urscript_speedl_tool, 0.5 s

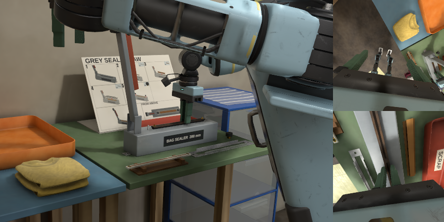R 81 353 1388, -2 100 0, -61 -1 79, 13. L -202 62 884, 0 100 0, 13 0 99, 110. Base. Camera 441, 1 23 97, 100 -4 0

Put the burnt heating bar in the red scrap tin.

speedl(in_tool([-0.022, 0.036, -0.064, 0.00, 0.00, 0.00]), a=5) # right
rq_move(235) # right
speedl(in_tool([0.000, 0.000, 0.000, 0.00, 0.00, 0.00]), a=5) # left
rq_move(0) # left
set_base([0.000, 0.000, 0.000])
